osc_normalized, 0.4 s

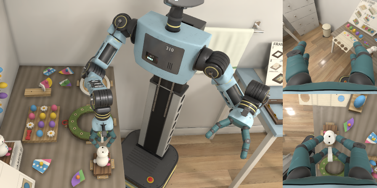R 510 -24 188, 15 14 -98, 67 -74 0, 29, tips 18 -22 131, 19 22 131, -19 10 129, -19 -10 129. L 394 409 401, 82 -6 -57, -7 -100 1, 112, tips 19 66 131, 19 -66 131, -19 -66 131, -19 66 131. Base. Camera 1048 361 1110, -66 -30 -69, -51 85 12

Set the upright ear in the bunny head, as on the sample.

[0.067, 0.066, -0.046, -0.010, -0.010, -0.014, 0.49, 0.000, 0.000, 0.000, 0.000, 0.000, 0.000, 0.000, 0.000, 0.000, 0.000, 0.000, 0.000, 0.000, 0.000, 0.000, 0.000, 0.000, 0.000, -1.00, 0.000, 0.000, 0.000, 0.000, 0.000, 0.000, 0.000, 0.000, 0.000, 0.000, 0.000, 0.000, 0.000, 0.000, 0.000]
